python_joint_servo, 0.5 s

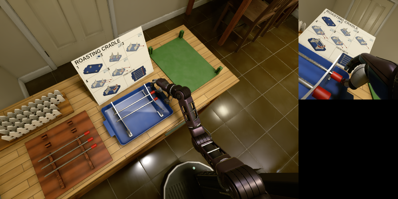R joints -10 28 89 92 32 -63 -4, 141 -708 863, 34 -28 -90, 22 -90 37, 22, tips 12 22 104, 20 56 105, 5 57 105, -8 34 55, -18 32 50. Torso joints 622. Base. Camera 375 -308 1695, -20 -37 -91, -94 35 6
arm.servo_j([-0.176, 0.496, 1.552, 1.613, 0.563, -1.092, -0.062])
arm.gripper.move(0.022)
arm.move_thumb(0.012, 0.022, 0.104)
arm.move_index(0.020, 0.056, 0.105)
arm.move_middle(0.005, 0.057, 0.105)
arm.move_ring(-0.008, 0.034, 0.055)
arm.move_little(-0.018, 0.032, 0.050)
torso.move(0.622)
base.move(0.000, 0.000, 0.000)

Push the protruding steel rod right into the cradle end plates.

arm.servo_j([-0.159, 0.490, 1.531, 1.627, 0.539, -1.093, -0.044])
arm.move_thumb(0.014, 0.022, 0.104)
arm.move_middle(0.005, 0.057, 0.104)
arm.move_ring(-0.008, 0.033, 0.055)
arm.move_little(-0.017, 0.032, 0.049)
